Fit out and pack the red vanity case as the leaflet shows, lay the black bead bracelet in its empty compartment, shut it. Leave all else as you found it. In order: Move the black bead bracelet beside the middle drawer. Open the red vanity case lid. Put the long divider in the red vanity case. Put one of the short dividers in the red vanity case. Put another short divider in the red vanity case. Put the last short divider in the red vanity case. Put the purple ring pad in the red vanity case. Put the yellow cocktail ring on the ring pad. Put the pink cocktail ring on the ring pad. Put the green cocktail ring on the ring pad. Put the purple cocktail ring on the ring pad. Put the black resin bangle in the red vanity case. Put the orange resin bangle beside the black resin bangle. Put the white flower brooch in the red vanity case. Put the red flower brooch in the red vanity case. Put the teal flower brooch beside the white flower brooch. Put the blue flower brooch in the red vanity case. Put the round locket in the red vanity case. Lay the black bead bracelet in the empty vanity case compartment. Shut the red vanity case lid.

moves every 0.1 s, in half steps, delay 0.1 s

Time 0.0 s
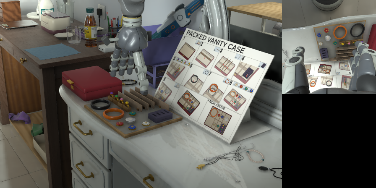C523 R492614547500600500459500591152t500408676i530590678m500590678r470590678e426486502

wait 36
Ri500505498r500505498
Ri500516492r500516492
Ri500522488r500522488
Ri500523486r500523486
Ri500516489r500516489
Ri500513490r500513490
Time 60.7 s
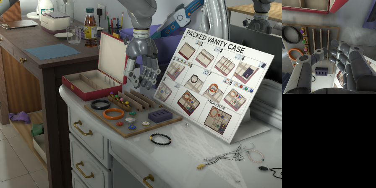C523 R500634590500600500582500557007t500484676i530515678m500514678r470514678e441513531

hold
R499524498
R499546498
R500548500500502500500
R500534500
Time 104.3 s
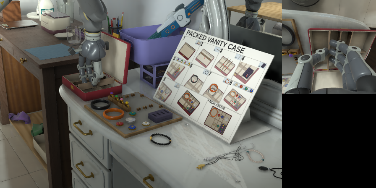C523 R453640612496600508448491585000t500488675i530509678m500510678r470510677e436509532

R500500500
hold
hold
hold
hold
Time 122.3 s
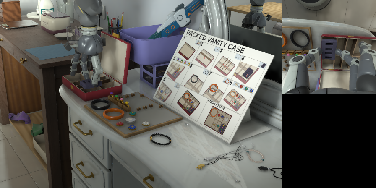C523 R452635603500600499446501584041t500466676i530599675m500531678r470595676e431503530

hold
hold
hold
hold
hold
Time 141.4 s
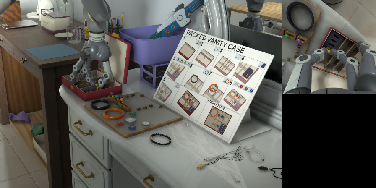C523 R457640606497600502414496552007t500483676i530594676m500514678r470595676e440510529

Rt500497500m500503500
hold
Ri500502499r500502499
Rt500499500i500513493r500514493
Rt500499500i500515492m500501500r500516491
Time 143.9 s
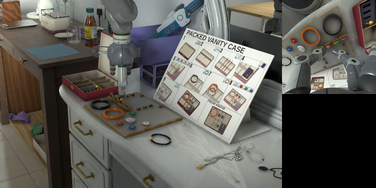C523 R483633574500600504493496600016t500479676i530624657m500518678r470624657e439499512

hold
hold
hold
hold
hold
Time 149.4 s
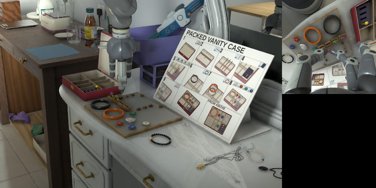C523 R483629574500600504492496600007t500484676i530595676m500514678r470595676e437496510

hold
hold
hold
hold
hold
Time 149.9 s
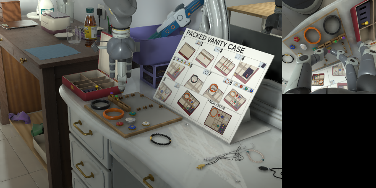C523 R483629573500600504492496600007t500484676i530595676m500514678r470595676e437496510

hold
hold
hold
hold
hold
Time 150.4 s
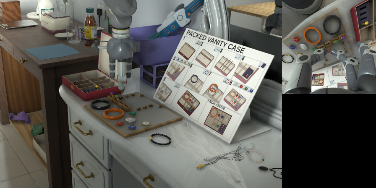C523 R483629573500600504492496600007t500484676i530595676m500514678r470595676e437496510

R467500513500502500500
R433500526500504500500
R414500541500504500500
R414500554500506500500
R425502568500506500500
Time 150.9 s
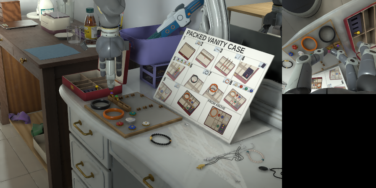C523 R468629580500600504495496600007t500484676i530595676m500514678r470595676e430493516

R438502579498504501500
R455508586499504503500
R467518583501504502500
R481534554
R493544524502502499500
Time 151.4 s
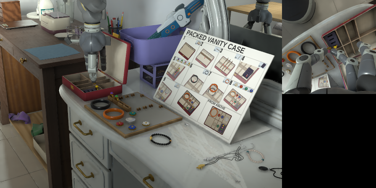C523 R455631600499600503500497600007t500484676i530595676m500514678r470595676e427498527

R499530506
hold
R499500498
hold
hold
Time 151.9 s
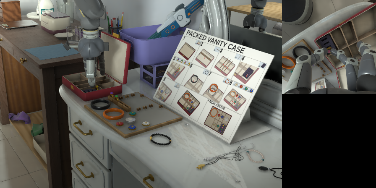C523 R454637603500600504500496600007t500484676i530595676m500514678r470595676e428502532

hold
hold
hold
hold
hold
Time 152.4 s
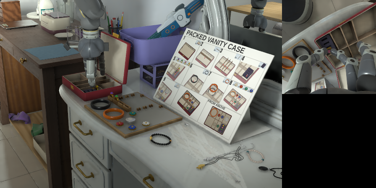C523 R454637603500600504500496600007t500484676i530595676m500514678r470595676e429502532

hold
hold
hold
hold
hold
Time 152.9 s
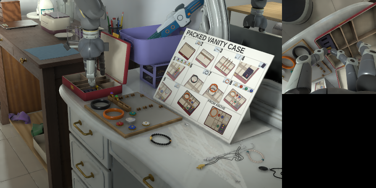C523 R454637603500600504500496600007t500484676i530595676m500514678r470595676e429502532

R500502500500496500500
R499506498500492500500
R499506498
R500504500
R500506500
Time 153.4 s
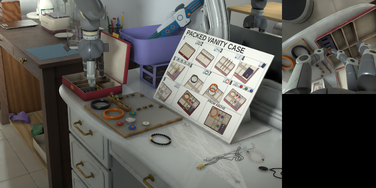C523 R454638603500600504497496600007t500484676i530595676m500514678r470595676e429503532

R500508500
R500508500
R500506500
R500504500
hold
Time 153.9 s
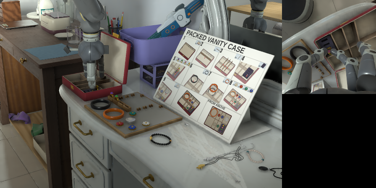C523 R454640603500600504497496600007t500484676i530595676m500514678r470595676e430504532

hold
hold
hold
Rt500506498m500490496
Rt500502499m500496498
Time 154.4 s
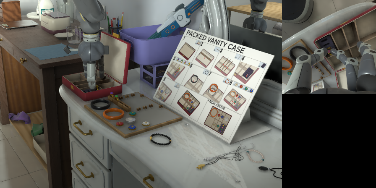C523 R454640603500600504497496600007t500484676i530595676m500514678r470595676e430504533

Rt500499500m500501500
Rt500498500m500502500
Rt500497500m500503500
hold
Ri500502499r500502499
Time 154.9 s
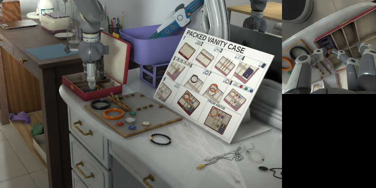C523 R454640604500600504497496600012t500481676i530595676m500517678r470595676e430504533

Rt500498500i500515492m500501500r500515492
Ri500517491m500501500r500522487
Ri500516490r500522486
Ri500515490r500514490
Ri500513490r500509493
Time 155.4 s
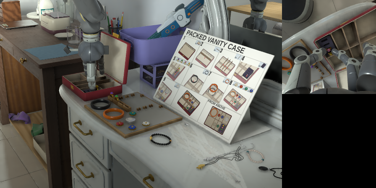C523 R454640604500600504497496600016t500479676i530611668m500519678r470615665e430504533

hold
R499484498
R501464497i500505496r500503497
R513446487500498500500i500505496
R530438472500494500500r500503497
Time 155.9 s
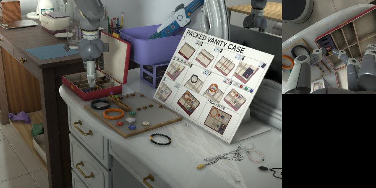C523 R454637603500600504497496600016t500479676i530620661m500519678r470622659e429502531

R554452451500492500500r500504496
R572478432498490501500
R581498423498488501500
R580508426500488500500
R558524446500492500500
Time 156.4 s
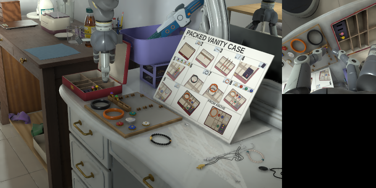C523 R472627587500600504487496599016t500479676i530625657m500519678r470622660e434496516

R531540471498496501500
R512532489
hold
hold
R500500500
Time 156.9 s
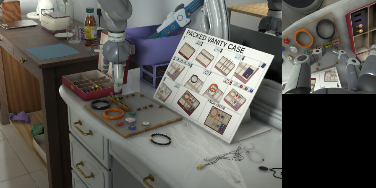C523 R478633581499600504484496599016t500479676i530625657m500519678r470622660e438500515

hold
hold
hold
hold
hold
hold
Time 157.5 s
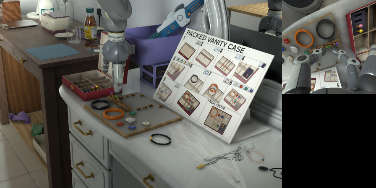C523 R478633581499600503484496599016t500479676i530625657m500519678r470622660e438500516

hold
hold
hold
hold
hold
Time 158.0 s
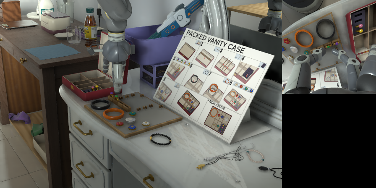C523 R478633581499600503484496599016t500479676i530625657m500519678r470622660e438500516

hold
hold
R500522500
R499542498
R499540498
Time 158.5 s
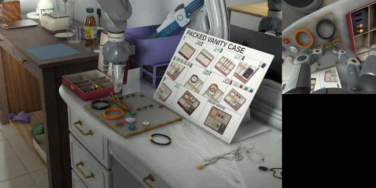C523 R478635581499600504484496599016t500479676i530625657m500519678r470622660e439501516

R500524500502498499500
R500510500
R500504500
R500500500
hold
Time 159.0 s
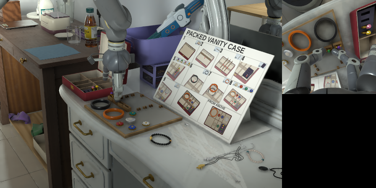C523 R478642581499600504483496599016t500479676i530625657m500519678r470622660e441504518

hold
hold
hold
hold
hold
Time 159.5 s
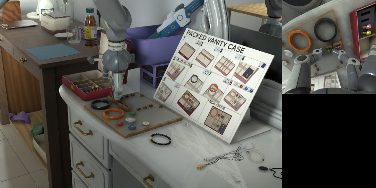C523 R478642581499600504483496598016t500479676i530625657m500519678r470622660e441504518

hold
hold
hold
hold
hold
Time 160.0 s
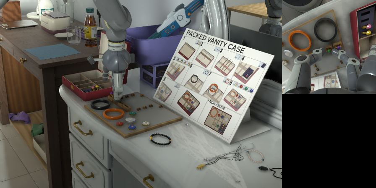C523 R478642581499600504483496598016t500479676i530625657m500519678r470622660e441503518

hold
hold
Rt500505500m500495500r500503497
hold
hold
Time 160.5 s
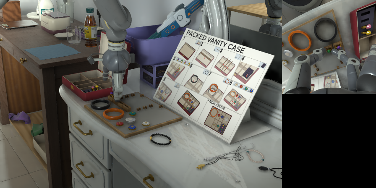C523 R478642581499600504483496598011t500482676i530625657m500516678r470621660e441504518

Rt500501500m500499500
Rt500502499i500499501m500495498r500503497
Rt500505498i500496504m500491496r500499500
Rt500507497i500493506m500488495r500495504
Ri500492507r500493505
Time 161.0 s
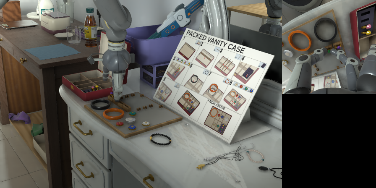C523 R478642581499600504483496598008t500483676i530623659m500514677r470618663e441503518

Rt500507497i500492506r500495504
Ri500492506r500497502
Ri500492506r500499500
Ri500492505r500499501
Rr500496502
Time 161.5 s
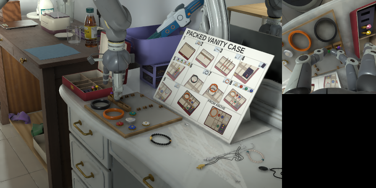C523 R478642581499600504483496598007t500483675i530609669m500514677r470609670e441504518

Ri500497502r500494503
R500490500i500495503r500496502
R500480500r500495503
R500470500i500498501r500494503
R500464500i500499500r500495502
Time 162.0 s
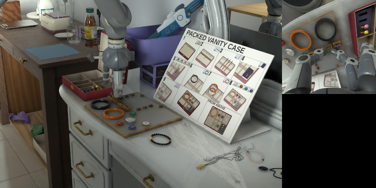C523 R478639581499600504483496598007t500483675i530602673m500514677r470602673e440502517

R500456500
R500452500i500498501r500497501
R499468498i500496502r500497501
hold
R500500500
